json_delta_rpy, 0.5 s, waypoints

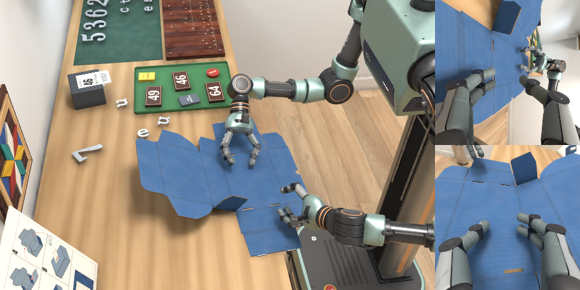R 488 -12 859, 11 83 -55, 97 2 22, 47, tips 0 -40 145, 12 24 147, -12 24 146. L 395 193 895, 46 -77 -45, -4 -52 85, 40, tips 0 29 145, 12 -28 147, -12 -28 147. Base. Camera 681 1047 1957, -9 -72 -69, -99 12 0

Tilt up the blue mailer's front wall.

{"right": {"position": {"x": 10.4, "y": 0.8, "z": -0.7}, "rotation": {"roll": -1.1, "pitch": -1.9, "yaw": 1.0}, "grip": 0.19, "thumb": {"thumb_x": 0.0, "thumb_y": 19.5, "thumb_z": 0.1}, "index": {"index_x": 0.0, "index_y": -5.0, "index_z": 0.0}, "middle": {"middle_x": 0.0, "middle_y": -5.0, "middle_z": 0.0}}, "left": {"position": {"x": -88.3, "y": -71.5, "z": -29.6}, "rotation": {"roll": -7.3, "pitch": 6.7, "yaw": 10.9}, "thumb": {"thumb_x": 0.0, "thumb_y": 0.0, "thumb_z": -0.1}, "index": {"index_x": 0.0, "index_y": 0.4, "index_z": -0.4}, "middle": {"middle_x": 0.0, "middle_y": -0.3, "middle_z": 0.0}}}
